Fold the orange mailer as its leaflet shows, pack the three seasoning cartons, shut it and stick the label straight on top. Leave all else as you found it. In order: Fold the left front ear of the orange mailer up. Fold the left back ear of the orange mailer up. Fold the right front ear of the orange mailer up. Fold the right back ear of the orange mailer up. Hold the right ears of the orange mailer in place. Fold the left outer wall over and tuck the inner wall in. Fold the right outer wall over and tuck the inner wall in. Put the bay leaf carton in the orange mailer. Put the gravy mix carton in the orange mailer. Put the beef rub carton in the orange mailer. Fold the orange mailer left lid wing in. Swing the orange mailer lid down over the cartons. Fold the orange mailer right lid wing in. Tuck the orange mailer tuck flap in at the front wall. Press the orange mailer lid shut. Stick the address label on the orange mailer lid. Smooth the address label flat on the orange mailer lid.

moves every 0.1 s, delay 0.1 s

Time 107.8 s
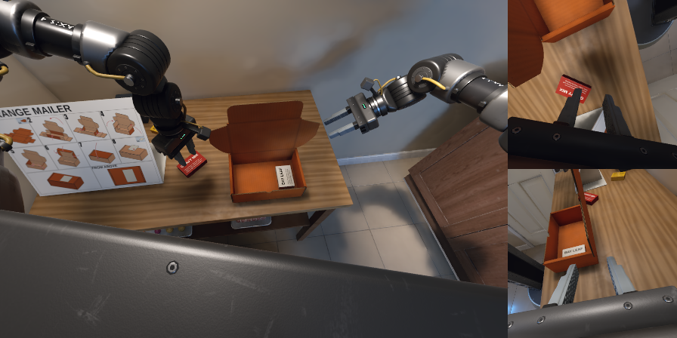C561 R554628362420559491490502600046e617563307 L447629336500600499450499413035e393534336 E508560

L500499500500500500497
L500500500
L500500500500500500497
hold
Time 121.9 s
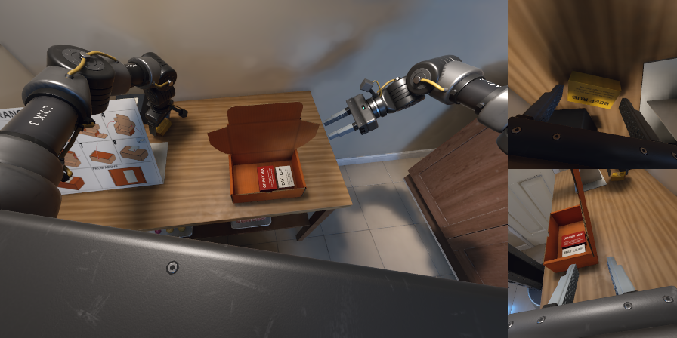C561 R555629362420559491490502600046e617563307 L398667399462591514464500407089e412569341 E508560

hold
L500499500500500500497
hold
L500500500500500500497
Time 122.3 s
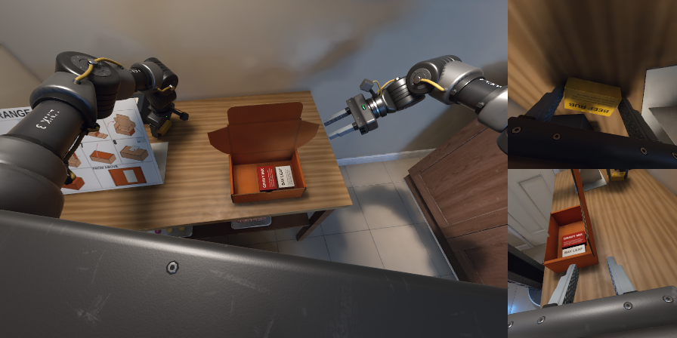C561 R555629363420559491490502600046e617563307 L398668400462591514464500407086e412570341 E508560

hold
L500499500500500500497
L500499500
L500499500500500500497
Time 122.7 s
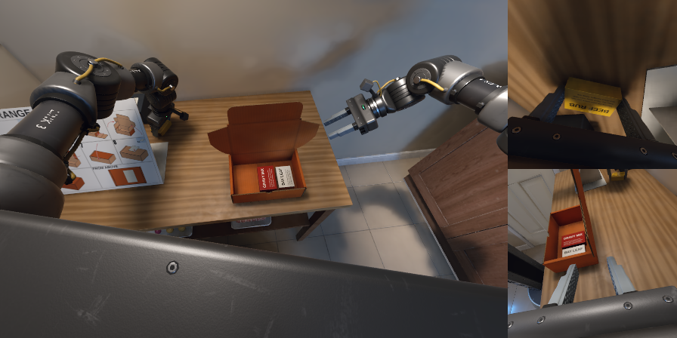C561 R555629362420559491490502600046e617563307 L398668399462591514464500407080e412570341 E508560

hold
L500500500500500500497
hold
L500500500500500500497
